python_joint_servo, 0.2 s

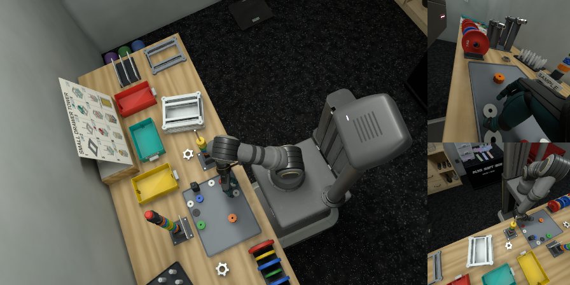R joints 19 47 -23 127 69 62 -141, 279 -63 779, -29 29 -91, 69 72 0, 28, tips 12 11 105, 12 67 105, 6 37 62. Torso joints 556. Base. Camera 290 330 2268, -1 -40 -92, -91 38 -16
arm.servo_j([0.340, 0.816, -0.408, 2.216, 1.206, 1.085, -2.454])
arm.gripper.move(0.028)
arm.move_thumb(0.012, 0.011, 0.105)
arm.move_index(0.012, 0.067, 0.105)
arm.move_middle(0.006, 0.037, 0.062)
torso.move(0.556)
base.move(0.000, 0.000, 0.000)

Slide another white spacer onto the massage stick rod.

arm.servo_j([0.348, 0.864, -0.378, 2.200, 1.245, 1.063, -2.483])
arm.gripper.move(0.019)
arm.move_thumb(0.013, 0.016, 0.104)
arm.move_index(0.013, 0.062, 0.105)
arm.move_middle(0.006, 0.036, 0.062)
